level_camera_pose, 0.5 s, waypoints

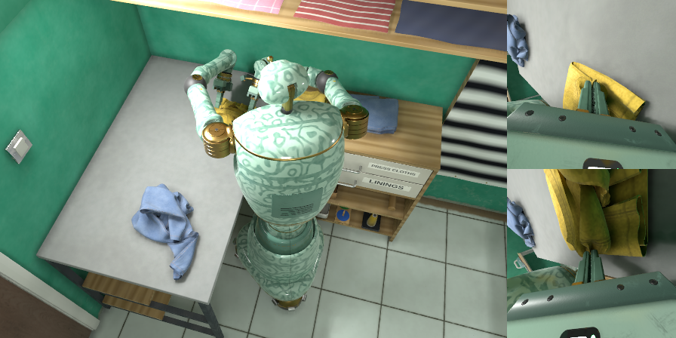R -50 1450 1233, -32 74 -59, 27 67 69, 2. L -198 1454 1281, -24 75 -62, 29 67 69, 3. Base. Camera 1501, -2 84 54, 100 2 0
R487863558468574441527567569002 L450863570476575438529567569003 B500500500

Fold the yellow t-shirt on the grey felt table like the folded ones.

R487863558468574440527567569002 L450863570475575438529567569000
